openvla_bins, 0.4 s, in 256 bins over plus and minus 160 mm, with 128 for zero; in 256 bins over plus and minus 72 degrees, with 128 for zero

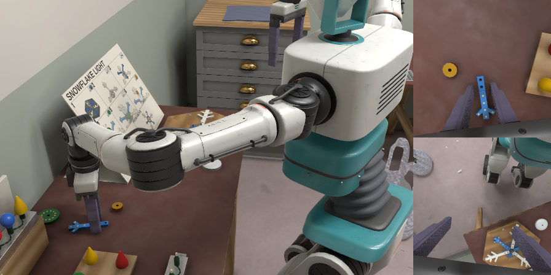R 239 -252 1326, 0 86 51, -63 39 -67, 128. L -271 207 1056, 0 86 51, 18 50 -85, 36. Base. Camera 1529, 0 -86 -51

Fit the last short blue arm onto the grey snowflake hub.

128 128 128 128 128 128 255 128 128 128 128 128 128 0 128 128 128
